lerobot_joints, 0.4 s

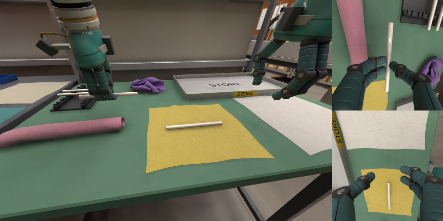R joints 103 83 -98 118 96 -69 -126, 418 -283 109, 9 0 -100, -100 -1 -9, 50, tips 0 -34 145, 12 33 147, -12 34 147. L joints 98 48 -89 102 -103 70 78, 510 93 77, 30 0 -95, 95 -1 30, 5, tips 0 12 145, 12 -10 146, -12 -10 147. Torso joints 482. Base. Head -9 31. Camera 197 -13 200, 84 -13 -52, -15 -99 0
{"right_j1.pos": 103.2, "right_j2.pos": 82.5, "right_j3.pos": -98.2, "right_j4.pos": 118.1, "right_j5.pos": 96.2, "right_j6.pos": -68.9, "right_j7.pos": -126.1, "right_grip.pos": 40, "right_thumb_x.pos": 0.0, "right_thumb_y.pos": -33.9, "right_thumb_z.pos": 145.4, "right_index_x.pos": 11.5, "right_index_y.pos": 33.1, "right_index_z.pos": 146.8, "right_middle_x.pos": -11.5, "right_middle_y.pos": 33.6, "right_middle_z.pos": 147.0, "left_j1.pos": 97.9, "left_j2.pos": 48.3, "left_j3.pos": -88.9, "left_j4.pos": 102.1, "left_j5.pos": -102.6, "left_j6.pos": 70.4, "left_j7.pos": 77.7, "left_grip.pos": 4, "left_thumb_x.pos": 0.0, "left_thumb_y.pos": 11.7, "left_thumb_z.pos": 145.1, "left_index_x.pos": 11.5, "left_index_y.pos": -9.9, "left_index_z.pos": 146.5, "left_middle_x.pos": -11.5, "left_middle_y.pos": -9.9, "left_middle_z.pos": 146.7, "t1.pos": 482.3, "forward.pos": 0.0, "left.pos": 0.0, "turn_left.pos": 0.0, "pan.pos": -8.5, "tilt.pos": 31.4}

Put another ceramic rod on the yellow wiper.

{"right_j1.pos": 103.1, "right_j2.pos": 82.5, "right_j3.pos": -98.2, "right_j4.pos": 118.0, "right_j5.pos": 96.2, "right_j6.pos": -68.9, "right_j7.pos": -126.1, "right_grip.pos": 40, "right_thumb_x.pos": 0.0, "right_thumb_y.pos": -34.2, "right_thumb_z.pos": 145.4, "right_index_x.pos": 11.5, "right_index_y.pos": 32.8, "right_index_z.pos": 146.8, "right_middle_x.pos": -11.5, "right_middle_y.pos": 33.9, "right_middle_z.pos": 146.4, "left_j1.pos": 99.4, "left_j2.pos": 41.1, "left_j3.pos": -88.2, "left_j4.pos": 105.8, "left_j5.pos": -104.3, "left_j6.pos": 74.1, "left_j7.pos": 88.6, "left_grip.pos": 0, "left_thumb_x.pos": 0.0, "left_thumb_y.pos": 2.8, "left_thumb_z.pos": 141.0, "left_index_x.pos": 11.5, "left_index_y.pos": -2.9, "left_index_z.pos": 143.0, "left_middle_x.pos": -11.5, "left_middle_y.pos": -2.6, "left_middle_z.pos": 143.2, "t1.pos": 482.3, "forward.pos": 0.0, "left.pos": 0.1, "turn_left.pos": 0.0, "pan.pos": -8.5, "tilt.pos": 31.4}
